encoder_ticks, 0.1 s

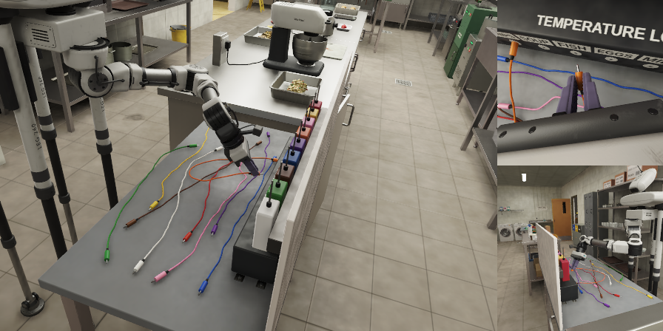R joints -59 81 90 120 132 91 -82, 774 46 78, 51 24 -83, 40 -92 -2, 10. Torso joints 667. Base. Camera 1002 -885 717, -22 81 -55, 95 31 9
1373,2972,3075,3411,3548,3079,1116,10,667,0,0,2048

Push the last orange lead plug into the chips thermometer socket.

1336,3009,3017,3393,3467,3015,1271,0,667,0,0,2048
